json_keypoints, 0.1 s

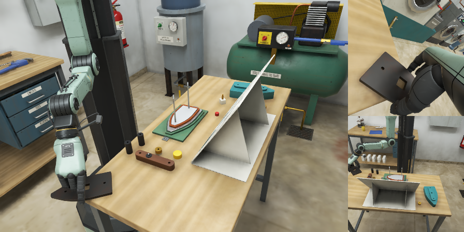R 549 45 833, 1 -8 -100, 98 21 -1, 59, tips 21 3 149, 20 108 150, 8 54 76, -13 52 68. Base. Camera 1120 351 1433, -84 0 -54, 5 100 -7
{"arm": {"points": [547.3, 54.8, 953.0, 510.2, 36.5, 833.7, 587.3, 53.1, 833.3], "thumb": [21.3, 3.0, 149.3], "index": [19.6, 108.1, 150.2], "middle": [8.0, 53.7, 76.3], "ring": [-13.4, 51.5, 67.7]}, "base": [0.0, 0.0, 0.000]}

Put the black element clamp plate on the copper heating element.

{"arm": {"points": [548.2, 53.4, 953.9, 518.8, 36.5, 834.5, 581.1, 49.8, 834.3], "thumb": [20.4, 23.0, 149.3], "index": [21.4, 88.0, 150.2], "middle": [8.0, 53.8, 76.2], "ring": [-13.4, 52.0, 67.6]}}
